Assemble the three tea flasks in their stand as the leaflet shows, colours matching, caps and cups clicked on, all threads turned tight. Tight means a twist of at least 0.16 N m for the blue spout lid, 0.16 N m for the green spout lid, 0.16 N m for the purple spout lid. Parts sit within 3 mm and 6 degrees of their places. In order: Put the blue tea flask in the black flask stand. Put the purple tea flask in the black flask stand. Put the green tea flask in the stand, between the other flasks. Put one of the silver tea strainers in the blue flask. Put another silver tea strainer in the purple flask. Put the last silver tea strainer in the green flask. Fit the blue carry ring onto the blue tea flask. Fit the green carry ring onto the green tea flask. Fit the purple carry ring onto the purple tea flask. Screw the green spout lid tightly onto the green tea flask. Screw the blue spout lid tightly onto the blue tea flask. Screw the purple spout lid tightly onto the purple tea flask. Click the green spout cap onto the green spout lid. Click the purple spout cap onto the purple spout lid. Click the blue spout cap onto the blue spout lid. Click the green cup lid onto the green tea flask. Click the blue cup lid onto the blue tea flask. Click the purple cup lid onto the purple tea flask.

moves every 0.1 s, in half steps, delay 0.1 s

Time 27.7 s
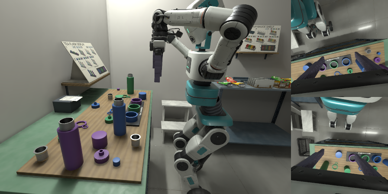C519 R515532503500600500483500401128e546479570 L513537423500600500483500401128e569480375

hold
L498500500
L492500500501500504500
L483502498504500507500
L472504494505498511500
L457502491506498517500e506512490
L444500490507498523500e509516486
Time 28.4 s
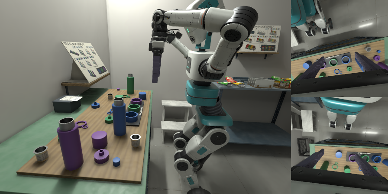C519 R515532503500600500483500401128e546479570 L509537422495600502484501401128e569482373

L435498486508498527500e508522482
L425496484509500533500e510526479
L414492480510500537500e513532477
L407486475509500541500e509538477
L400478473508500545500e509542476
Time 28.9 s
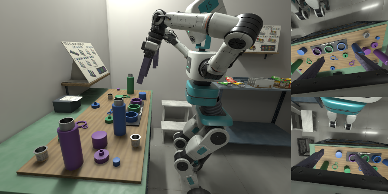C519 R515532503500600500483500401128e546479570 L487536417465593511484505401128e572490368

L397470469507502550500e509548474
L395462468506504554500e507552474
L395454468505506558500e503558477
L399446471501508559500e499564478
L409438475497510562500e496568480
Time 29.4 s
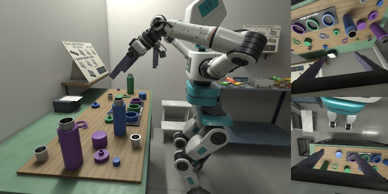C519 R515532503500600500483500401128e546479570 L462527409429569517479502402128e573500362

L417430484494510565500e491566486
L426422492490512568500e485570489
L438416497487514570500e482574492
L450408497485512571500e475572497
L459408493481508570500e470566504
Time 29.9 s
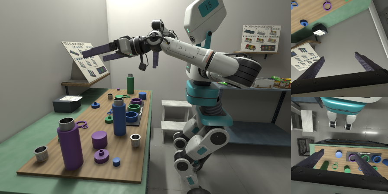C519 R515532503500600500483500401128e546479570 L439506405404512525473476407128e568522359

Re500498498 L467412489476504567500e465556508
L474422495471504564500e456552514
L482434518468506560500
L485458544465510553500e447534522
L492474574459516548500e440526527
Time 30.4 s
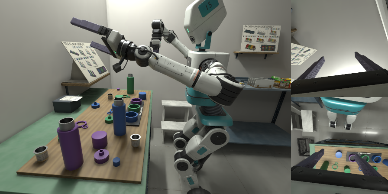C519 R515532503500600500483500401128e546479570 L432486405411468533490444418128e560533361

L500494602453520545500e439514530
L507516623448524542500e439502532
L515532634443528537500e442494533
L520554637437530532500e444486535
L523572634435532529500e447476536
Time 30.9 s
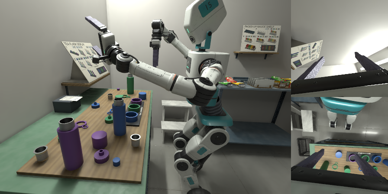C519 R515532503500600500483500401128e546479570 L433488438442462572508409459128e540534371

L527588621430532526500e447466538
L526600599427532522500e453460539
Re500498502 L524608573426530516500e459454538
L522612542425526512500e467452536
L515606513424522510500e469446537
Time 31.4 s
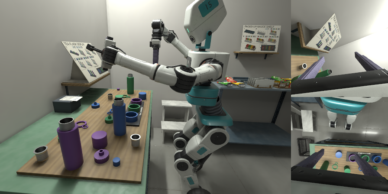C519 R515532503500600500483500401128e546478570 L439511464469506595523404514128e530526380

L510596481424518507500e477442536
L507580456427512504500e481440533
L502564434431508501500e488442531
L498546418433504500500
L500526408436500500500
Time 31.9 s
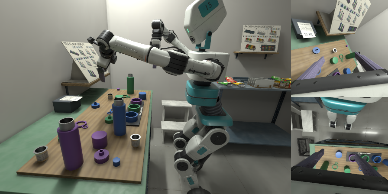C519 R515532503500600500483500401128e547478570 L442536457481566572533435568128e524511389

L501508403442496496500
L504494405450492497500
L507484410456492497500e504456520
L509478418460490496500e507458521
L509474430467490497500e504466520
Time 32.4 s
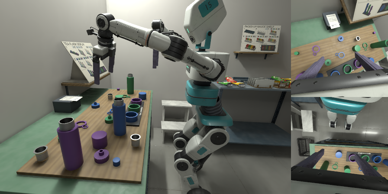C519 R515532503500600500483500401128e546478570 L443538431482594529529477593128e524499395

L510476443473492498500
L509480455479492498500
L507484468485494499500
L504490483491498498500
L501496494
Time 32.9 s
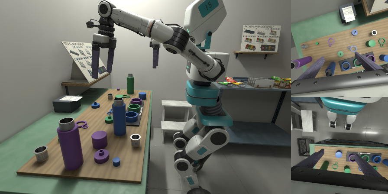C519 R515532503500600500483500401128e547479570 L445531416483598504521500598128e525492399

hold
L500502500
hold
hold
B500500504
B500500511
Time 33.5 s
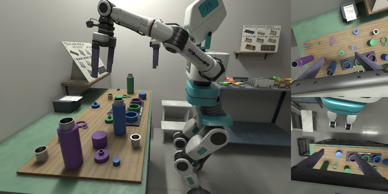C519 R515532503500600500483500401128e547479570 L445531415483599503521500598128e525492399

B500500519
B500500527
R500500498 L502500498 B500500535
L502500498500498500500 B500500542
B500500549
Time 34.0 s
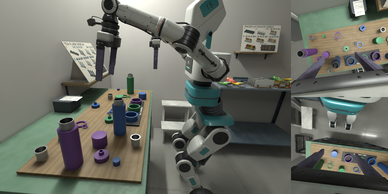C519 R514532492500600500495500400128e538479562 L456531397483599501508500600128e537492390

L500500498 B500500556
B500500562
L502500500 B500500566
L502500500 B500500570
B500500574
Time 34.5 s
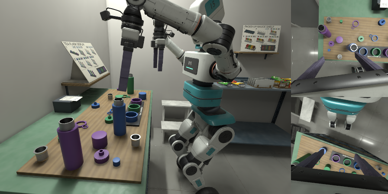C519 R516532472500600500516500401128e526479548 L480531366483599498487500599128e557492378

B500500578
R502500498 B500500580
B500500581
B500500581
B500500580
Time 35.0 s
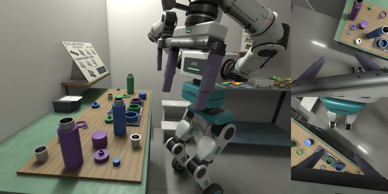C519 R528532443500600500548500412128e511479515 L528531331485598492455500589128e601492368

B500500579
B500500577
B500500574
B500500570
B500500566
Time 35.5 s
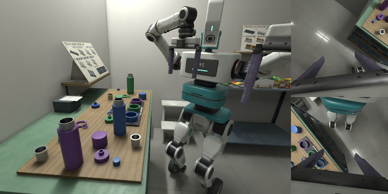C519 R544532424500600500569500428128e509479492 L574531316487598488433500574128e631492370

B500500561
R498500500 L500500500500500500500 B500500555
B500500548
L498498500 B500500541
B500500534
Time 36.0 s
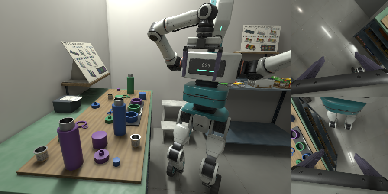C519 R560532412500600500583500444128e511479470 L612531313490598486419500558128e658492378

R498500502 L498500500 B500500526
B500500518
L496500501 B500500510
B503500503
B512500499
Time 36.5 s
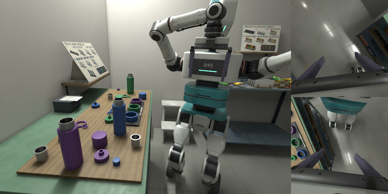C519 R565532409500600500587500451128e513479461 L625531314491598485415500552128e667492383

L500502498 B526500499
B539500500
B550500500
B556500500
B559500500
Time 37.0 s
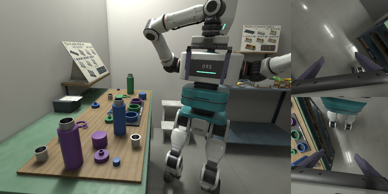C519 R556532392500600500587500450128e505479447 L615531297491598485415500552128e659492369

B558500500
R500500500 B554500500
B546500500
B535500500
B521500500
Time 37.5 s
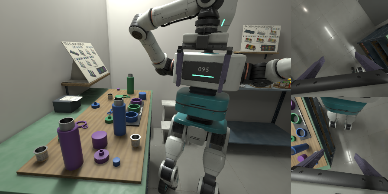C519 R540533365500600500587500450128e488479418 L599531270491599486415500552128e642492340

B507500499
B500500494
B498500486
B499500477
L496502499 B501500468
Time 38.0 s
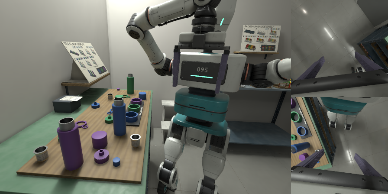C519 R537532365500600500585500448128e487479418 L594531268490598486416500555128e639492337

R498500500 B501500460
L496500501500502500500 B501500452
B500500445
B500500439
R498500502 B500500433
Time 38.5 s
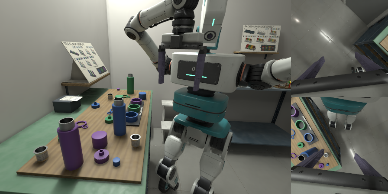C519 R521532376500600500573500432128e483479439 L557531270488599488430500571128e614492327

B500500429
L498500498 B500500425
B500500422
B500500420
B500500420
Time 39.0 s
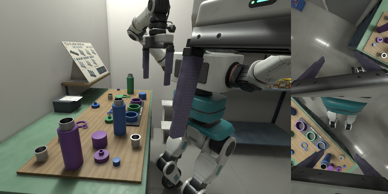C519 R505532394500600500553500415128e483479462 L511531282485599492450500587128e586492323

B500500421
B500500423
B500500425
B500500429
B500500433
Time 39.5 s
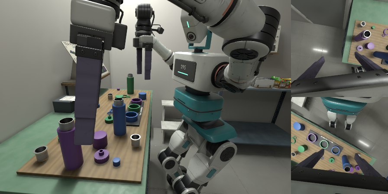C519 R493532419500600500525500403128e492479491 L466531310483599496478500598128e548492328

B500500439
B500500445
L502500500 B500500453
R500500498 B500500461
L502498498 B500500469
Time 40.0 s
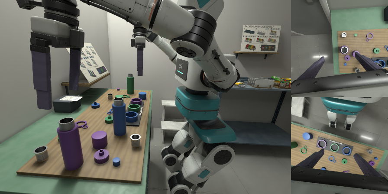C519 R489532440500600500503500400128e506479512 L438531340483599500501500600128e520492340

B500500477
L502500498 B500500486
R502500498 L501500496
hold
hold
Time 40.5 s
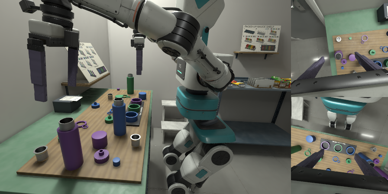C519 R488532444500600500498500400128e510479515 L433531346483598501505500600128e515492342

hold
R500500498500502500460 L500504500500500500460
R495504485499514496460 L502520498500500500460
R489510470498528492460 L503540493500500500460
R483518449497546486500 L504562491
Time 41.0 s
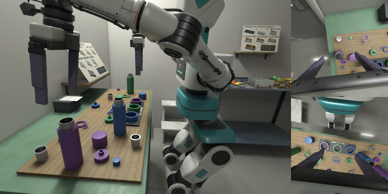C519 R488533440503600499487500401127e509479511 L434535345483598501505500600122e516494339

R476522429496562482500 L506572490500500500460
R471526414492574481477 L505562493
R469528406486582483500 L503544495
R464528403482584483500e492524453 L502520498
R462526402481584486500 L500506500
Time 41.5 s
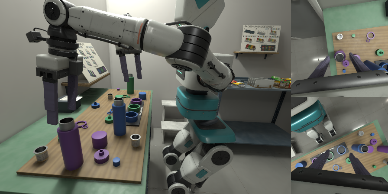C519 R480540417516597483426500433082e505486493 L435549344483598501505500600082e519500333

R460526400477584489500
R458526403476582493500
R458522411477576497500
R464520422479566498500
R471514443484550501500
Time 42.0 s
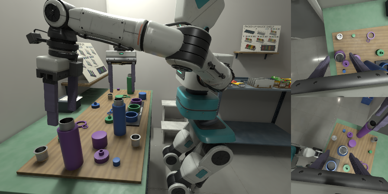C519 R470547392501591458400501500082e505490487 L435549344483598501505500600082e519500333

R480508464488534503500
R490502482
R497500495497504503500
hold
R500500502500500500500
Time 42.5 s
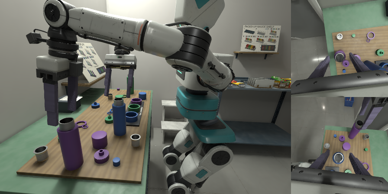C519 R467548387493588453401500515082e506489486 L435549344483598501505500600082e519500333

hold
hold
R500540498e498506498
R502576498
R502578498
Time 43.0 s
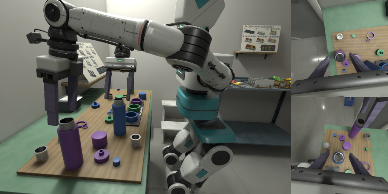C519 R467554387493588454401500515082e506489485 L435549344483598501505500600082e519500333

R500558500
R500540500
R500526500
R500512500
hold
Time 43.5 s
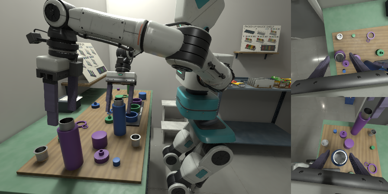C519 R467567387493588453401500515082e503495485 L435549344483598501505500600082e519500333

hold
R500500500500500500465
hold
hold
hold
hold
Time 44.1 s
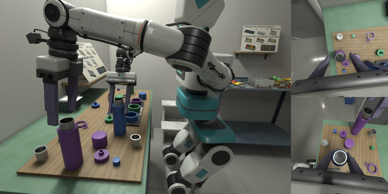C519 R467567387493588453401500515058e503495485 L435549344483598501505500600082e519500333

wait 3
R501472506500506500500
R503446516500516500500
R506430536500542500500
R513434559500568500500
R517452576502588500500e603380504
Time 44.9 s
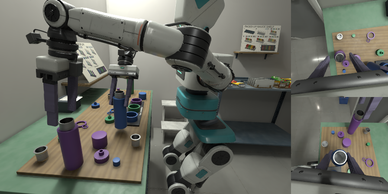C519 R468556392482588456407500538058e512478491 L435549344483598501505500600082e519500333

R521476586502596500500e620396478
R521492586502594500500e599432474
R520502580502586500500e564464482
R514504563500568500500e528486490
R511504541500546500500e506498499 L500500500
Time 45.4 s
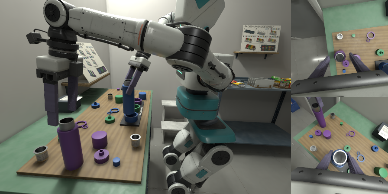C519 R473551413457588481460500592058e533462487 L435549344483598501505500600082e519500333

R506502519500522498500
hold
R500500500500502500500
hold
hold
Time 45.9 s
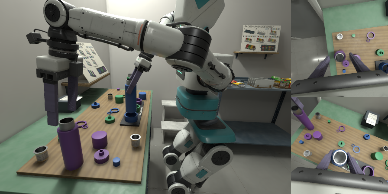C519 R474552418454588491481500598058e534461487 L435549344483598501505500600082e519500333

R500508498 L500540500
R500516498e484508501 L500576500
R500520498e479510505 L500578498
R500518500e482510502 L500558500
R502524500e480512500 L502540502
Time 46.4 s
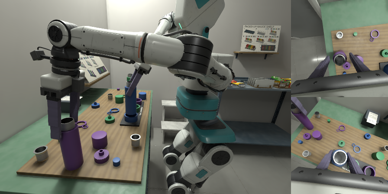C519 R474555418454588491481500598058e531463487 L435563344483598501505500600082e520506330

R502530500e474516502 L500526500
R500532500e472518504
R498528500e474518504 L500502500
R500520500e484512501
R502512500
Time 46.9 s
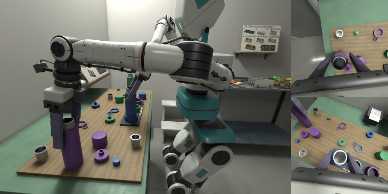C519 R474563418454588491481500598058e525467487 L435568344483598501505500600082e520507329

hold
hold
R500500502500500500516 L500500500500500500465
hold
hold
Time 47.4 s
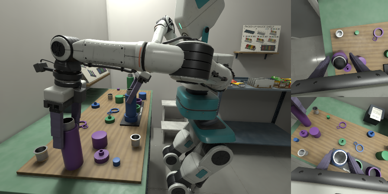C519 R474564418454588491481500598058e524468487 L435568344483598501505500600072e520507329

hold
hold
hold
hold
hold
R500476498 L500474502
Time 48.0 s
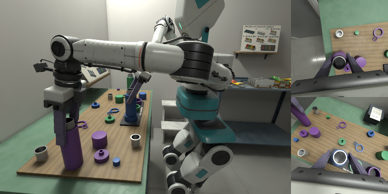C519 R474564418454588491481500598074e524468487 L435568344483598501505500600057e520507329

R500452498500500500509 L502446508500498500500
R500432502 L510426535
R499426506 L518422562
R499428523501500496500 L520434592e495460524
R498438546501502494500 L521452612e488460531
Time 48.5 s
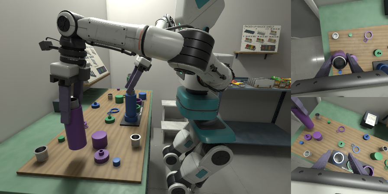C519 R474549419454588491481500598079e526465492 L437552353482598501504500600057e520501331

R495452581502504491500 L517468623e480468539
R495466608503504487500 L513478626e473472547
R492478623503504485500 L512486628502498500500
R493490626503506485500 L512492628
R493498628503506485500 L518498627
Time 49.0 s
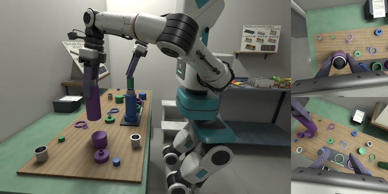C519 R472538445463593494484500599083e526463514 L441545388483598500503500600057e514492343

R493500628503506485500e514520593 L524500626500500500500
R493504628503506485500e516522584 L533502624
R495506626503506485500e518528580 L545502621
R495510626503506485500e516532574 L554506615502498500500
R493510624503506485500e517536568 L561508611
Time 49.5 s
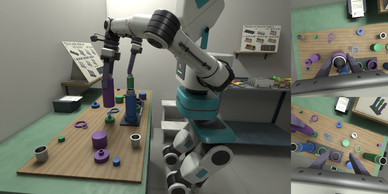C519 R470539484478597497490501599083e531471545 L452546425483598500502500600057e506486364

R493512624503506485500e509548568 L569508608
R493516626503506485500e506554564 L573512607
R493518626503506485500 L572512605
R493520624503506485500 L572514605
R493520618503506485500 L566514604500498500500e507488587
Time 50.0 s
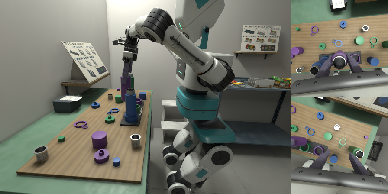C519 R468543515491600498494501600083e534482560 L469549452483599500502500600057e505482379

R493524608503504487500 L556514598e511492588
R493524581502504491500e501534522 L540512579
R496522554503504495500e498530517 L525508556
R497512525 L510504528
R499502506502500500500
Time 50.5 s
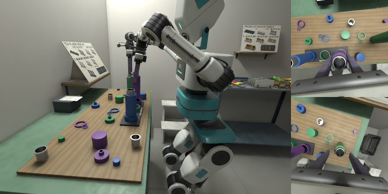C519 R466549538500600500498500600083e535492567 L481553474483599499501501600057e507481401

hold
hold
R498540498 L502506500
R498576498 L506514499
R500578500e494540518 L504520499
